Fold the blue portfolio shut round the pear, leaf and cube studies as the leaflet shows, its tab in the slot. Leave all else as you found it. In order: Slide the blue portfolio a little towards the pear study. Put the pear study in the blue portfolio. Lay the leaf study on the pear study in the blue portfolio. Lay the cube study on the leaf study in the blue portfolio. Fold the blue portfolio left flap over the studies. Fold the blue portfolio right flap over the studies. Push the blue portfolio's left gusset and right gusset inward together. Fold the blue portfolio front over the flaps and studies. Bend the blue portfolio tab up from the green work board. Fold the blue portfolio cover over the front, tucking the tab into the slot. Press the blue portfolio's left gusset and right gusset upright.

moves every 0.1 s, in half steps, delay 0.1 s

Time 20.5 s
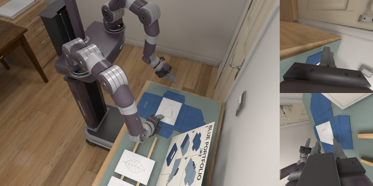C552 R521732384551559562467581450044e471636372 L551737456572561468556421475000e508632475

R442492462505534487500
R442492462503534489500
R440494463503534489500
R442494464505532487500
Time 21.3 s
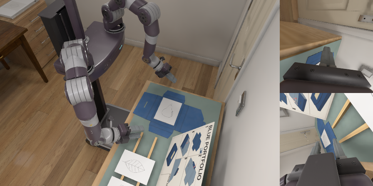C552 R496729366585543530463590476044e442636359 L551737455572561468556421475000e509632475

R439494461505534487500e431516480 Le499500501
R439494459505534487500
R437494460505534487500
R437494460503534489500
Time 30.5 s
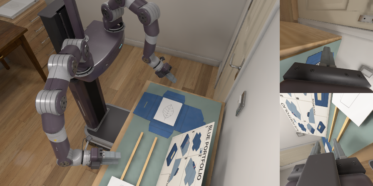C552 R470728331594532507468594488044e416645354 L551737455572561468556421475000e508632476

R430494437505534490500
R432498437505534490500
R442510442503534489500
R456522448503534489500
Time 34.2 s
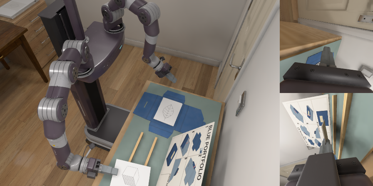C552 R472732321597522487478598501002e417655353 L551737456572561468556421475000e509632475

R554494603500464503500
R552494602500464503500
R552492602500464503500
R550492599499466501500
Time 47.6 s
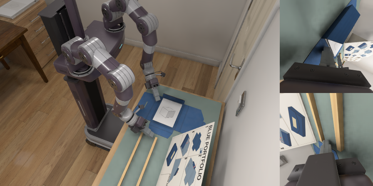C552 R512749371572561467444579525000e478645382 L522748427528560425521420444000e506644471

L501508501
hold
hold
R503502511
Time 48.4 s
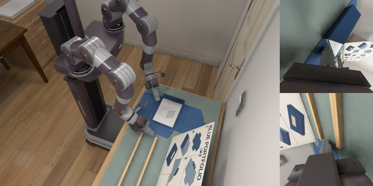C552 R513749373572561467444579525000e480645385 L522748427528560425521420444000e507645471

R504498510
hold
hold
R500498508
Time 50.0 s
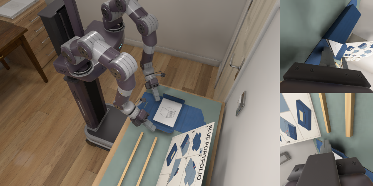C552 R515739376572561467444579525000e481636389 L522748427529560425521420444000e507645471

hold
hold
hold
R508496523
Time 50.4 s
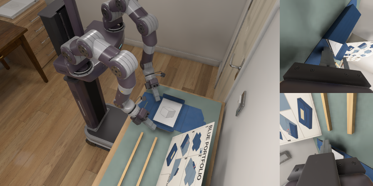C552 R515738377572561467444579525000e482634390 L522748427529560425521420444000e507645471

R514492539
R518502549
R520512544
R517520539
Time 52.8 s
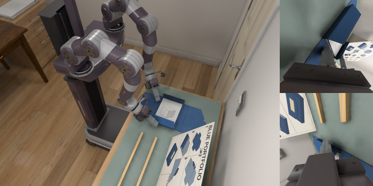C552 R519744386572561467444579525000e488640398 L522748427528560425521420444000e507645471

R515506533
R509504521
R504498507
R495492489
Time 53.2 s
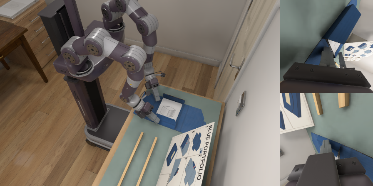C552 R521745390571562467444579525000e491641405 L522748427528560425521420444000e507645471

R485488470
R479484457
R479482457
R487488474
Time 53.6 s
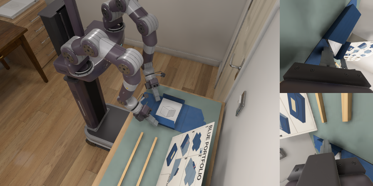C552 R518742384572562468444579525000e487639398 L522748427528560425521420444000e507645471

hold
hold
R501498501
R500502503 L500504506501502501500
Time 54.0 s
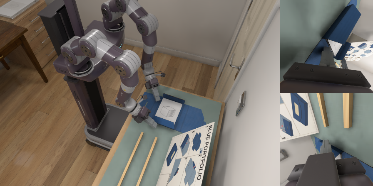C552 R517741381572562468444579525000e484637394 L522748427528560425521420444000e507645471

R497520514 L506490530501506501500
R495536527 L514476561503510500500
R495526524 L526474580501512499500
R495508513 L535484580500512500500
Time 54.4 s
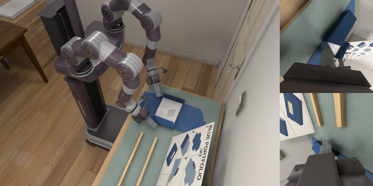C552 R516747384572562468444579525000e486642396 L525745435524560424518420442000e511642477

Re507504493 L555490544500514500500e531496550
R497498500 L578494504500514500500e541496538
L588496477501512501500
L586500468501512501500
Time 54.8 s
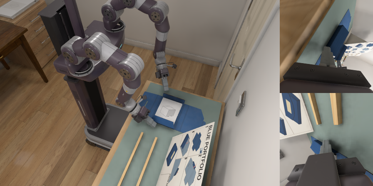C552 R516747385572562468444579525000e488644396 L538744442516560422513420441000e522639491

L586498463501512499500
L585496461501510499500
L580498457500510500500
L575504448500510500500
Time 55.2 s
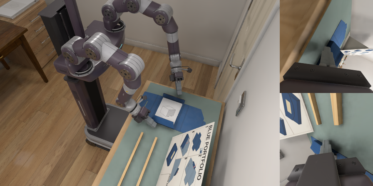C552 R516747385572562468444579525000e488644396 L557744433509561421507421439000e527643491

L554512432500510500500
R499500501500498500500 L528516424501510499500
R498498507 L497510453
R497498511500496500500 L475502491499502499500
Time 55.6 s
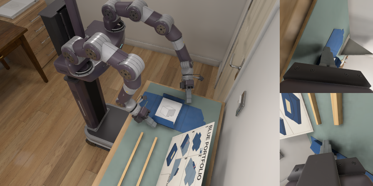C552 R516747385572562468443579525000e487644396 L567747419502562422502422438000e529654486

R491498511500492500500 L463496516
R483498508500488500500 L457498521
R477498508501484499500 L447498523
R474498508501480499500 L438500525
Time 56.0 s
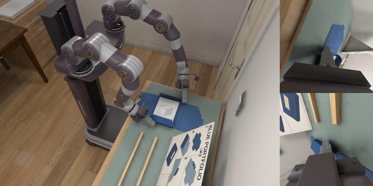C552 R514747387574562473442579521000e486644394 L560747422503561421502421439000e527652485

R474500511500478500500 L438500528
R476500512500478500500 L438500534
R477498513500478500500 L438500536
R477498513500478500500 L442500538
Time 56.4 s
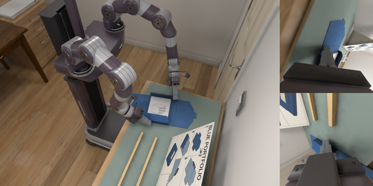C552 R509747389577562486439579512000e479645385 L547747429503561421502421439000e525646486

R481498512500482500500 L451500533
R486498511500486500500 L461498526
R491498508500490500500 L474498516
R496498507500494500500 L484500509
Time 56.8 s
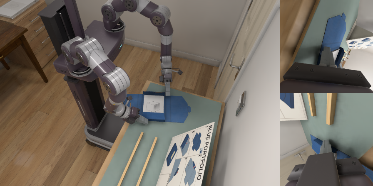C552 R505747391579562495438579504000e474645379 L537747435503561421502421439000e524643488

L491500505
R497500503
hold
hold
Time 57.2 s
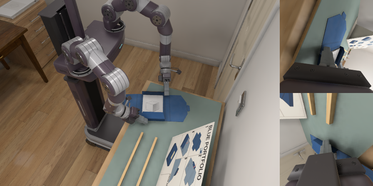C552 R505747392579562497438579503000e473645378 L536747436502561421502421439000e523643489

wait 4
R497498503
hold
hold
R499498501
L494486517
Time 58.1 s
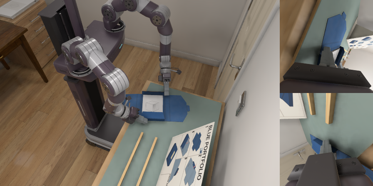C552 R505747392579562497438579503000e473646378 L536747436502561421502421439000e523643489

L489464544
L472456549500502500500
L441460531500504500500
L439474500
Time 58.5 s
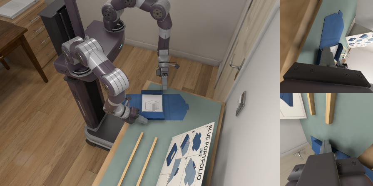C552 R505747392579562497438579503000e472645378 L532740444502562421501421438000e523637493

L465486472
R479490498500498500500 L488496459
R445472500500494500500 L497504459
R418466506500490500500 L495512466
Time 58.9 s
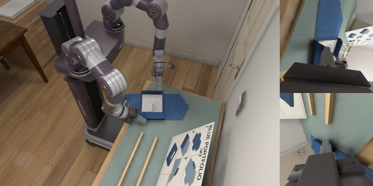C552 R501746391578562497438579502000e471645376 L525738437501562421501421438000e519633488

R408472516501488499500 L495518474
R409484526501488499500 L498522483
R410496536500486500500 L499522493
R411502543500484500500 L500520500
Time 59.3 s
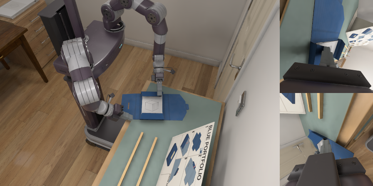C552 R482741395579562504438579497000e448643365 L524743432501562421501421438000e518637483

R412504547500486500500 L500512503
R417516546500486500500 L500506503
R427534539500486500500
R448558527501486501500
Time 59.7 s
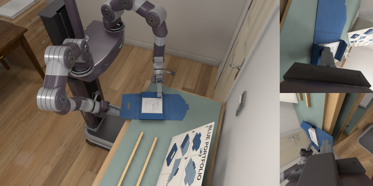C552 R463743404578561512440579490000e415648361 L525745432501561421501421439000e518641483

R474580513500490503500
R504572504500494503500
R528536501
R540508498
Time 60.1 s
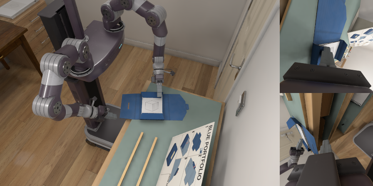C552 R460758406577561517440579487000e405662363 L525745432501561421501421439000e518641483

R541498500
R531496501
R514496500
hold
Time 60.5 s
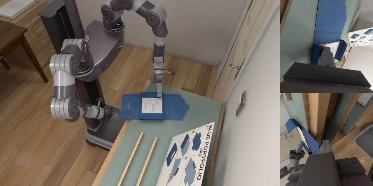C552 R468758406577562517440579487000e422663361 L525745432501561421501421439000e518641483

hold
R500498503
R500492503500498500500 L499502501
R497480503500496500500 L499504501
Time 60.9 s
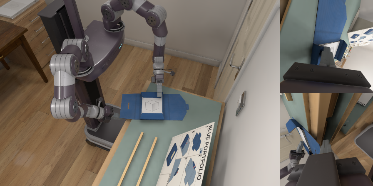C552 R468758406577562517440579487000e422663361 L525745432501561421501421439000e518641483

R497468503500496500500
R501458501 L499504501
R507452502
R514450503
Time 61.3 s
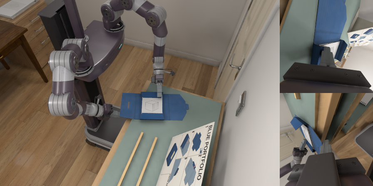C552 R468750406576562519440578485000e423656360 L525745432501561421501421439000e518641483

R521446502
R528446501
R537450498
R545456498
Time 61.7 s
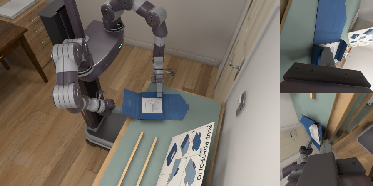C552 R473739406576562519439578485000e431644361 L525745432502561421501421439000e518641483

R552466500
R558478497
R562488496
R561494495
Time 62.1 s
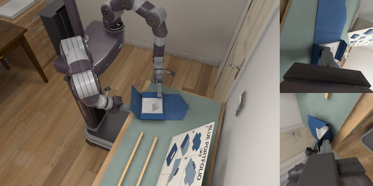C552 R484733405576562519440578486000e449635366 L525745432502561421501421439000e518641483

R555498497
R547502500
R537506501
R528506501 L499504501
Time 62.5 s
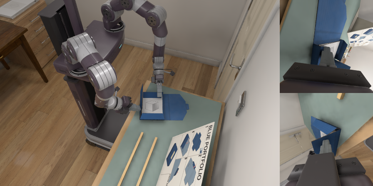C552 R496733404576562519440579485000e463632374 L525745432501561421501421439000e518641483

R520510501
R511514500
R507518502500496500500
R506522503500492500500
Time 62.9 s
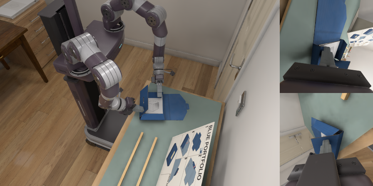C552 R500735404577561519440579485000e468633376 L525745432502561421500421439000e518641483

R504522502500490500500
R504520502501486501500
R503518500500482503500
R501516501499480501500
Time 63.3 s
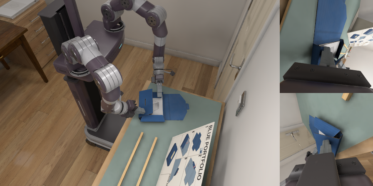C552 R501739404575561526442579480000e468637375 L525745432501561421501421439000e518641483

R500514500499482501500
R500512500499482501500
R500508500499486501500
R497504500
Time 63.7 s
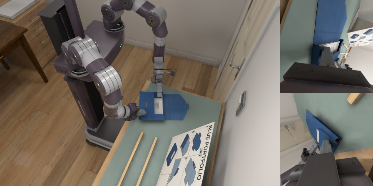C552 R502742404570561536446579472000e467638373 L525745432501561421501421439000e518641483

hold
hold
hold
hold
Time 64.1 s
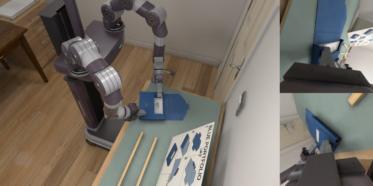C552 R502742404570561537446579471000e467638373 L525745432501561421501421439000e518641483

hold
L497486503
L504468502
L541472488
L577490477500498500500
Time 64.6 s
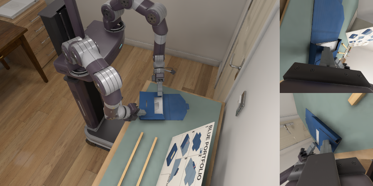C552 R502742404570561537446579471000e467638373 L526741432501561421501421439000e518638483

L594498472500496500500
R500502500 L600498469500496500500
R503502500 L598498470500496500500
R506502500 L598498470500496500500
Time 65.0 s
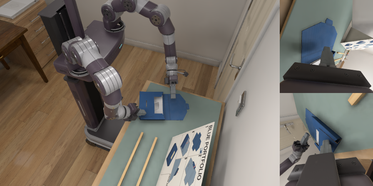C552 R502742404570561537446579471000e467638373 L547741425503561421502421439000e522640484

R507502499 L597498472499494499500
R507502499 L596500473
L583514474500494500500
L563530479501494499500
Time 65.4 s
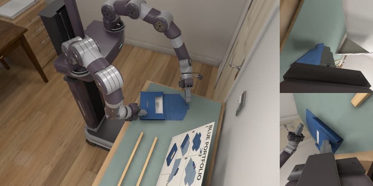C552 R503742404569562537446579471000e468638373 L568742418505561421504421439000e527649484

L534530490
L510522496499498499500
L500516500
L499512501
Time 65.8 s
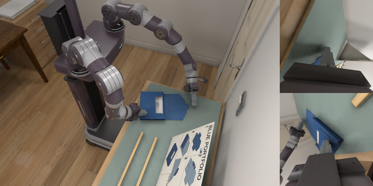C552 R503742404570561537446579471000e468638373 L574748416506561421505421439000e528661484

L499506501
L499504501
hold
hold
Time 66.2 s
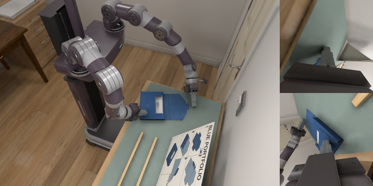C552 R503742404570561537446579471000e468638374 L574749416507561421505421439000e528663485

L484502501
L472500502
L472498502
L482498501
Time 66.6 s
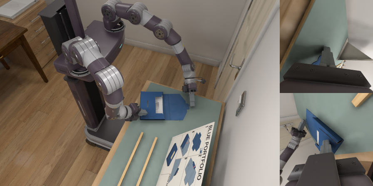C552 R503742404570561537446579471000e468638373 L571749416507561421505421439000e528661484

L489498500
hold
hold
L493498498
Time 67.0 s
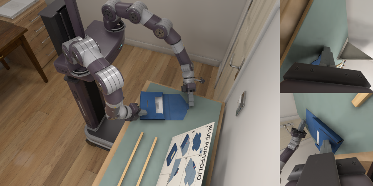C552 R503742404569562537445579471000e468638373 L571748416508561421505421439000e527659484

hold
L494492500
L492484500
L492480500
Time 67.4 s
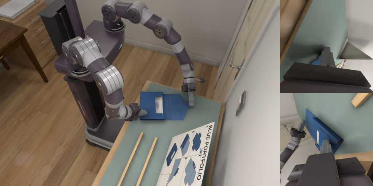C552 R503742404569562537445579471000e468638373 L571747416507561421505421439000e527658484

L489480500
L487482501
L486484500
L486492500
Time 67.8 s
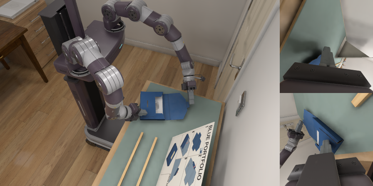C552 R503742404569562537446579471000e468638373 L570743416508561421505421439000e527653483

L486498500
L483502500
L483504500
L483510500
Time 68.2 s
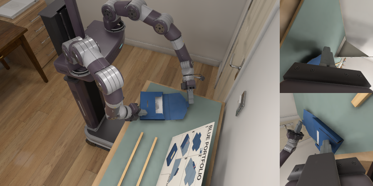C552 R503742404569562537445579471000e468638373 L569743416508561421505421439000e527652483

L492512500
L494516500
L494514500
L487510501
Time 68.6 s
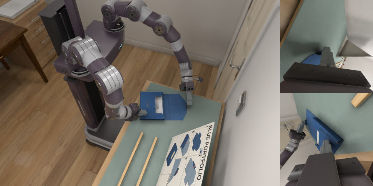C552 R503742404569562537446579471000e468638373 L567746416507561421505421439000e527654483

L483506502
L477506502
L477506502
L483504502
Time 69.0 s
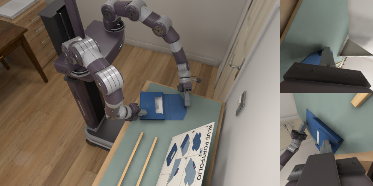C552 R503742404569562537446579471000e468638373 L564747416507561421505421439000e526654482

L496502501
L514494500
L528488501
L528494501
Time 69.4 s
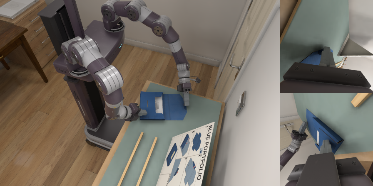C552 R503742404570561537446579471000e468638373 L565747416507561421505421439000e526654482

L520502501
L508508500
L499512501
L491508503
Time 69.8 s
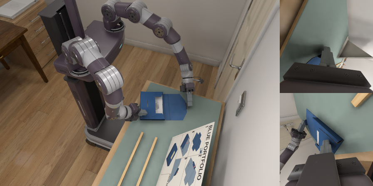C552 R503742404569562537446579471000e468638373 L568748416506561421505421439000e527657483

L489500503
L486498502
L487498501
L487498501
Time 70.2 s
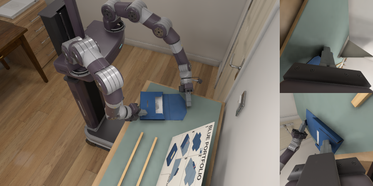C552 R503742404569562537445579471000e468638373 L567749416507561421505421439000e527657483

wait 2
L489502500
hold
L492502500
L494500500
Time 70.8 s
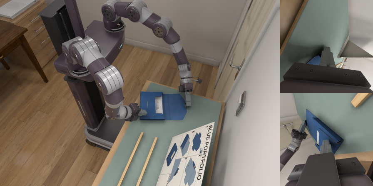C552 R503742404569562537445579471000e468638373 L566748416508561421505421439000e526656483

L494488500
L494472500
L489462500
L486456500
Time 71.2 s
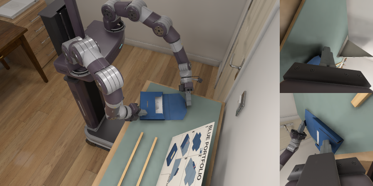C552 R503742404569562537445579471000e468638373 L566746416507561421505421439000e527654483

L479448501
L470442501
L462438500
L452440501
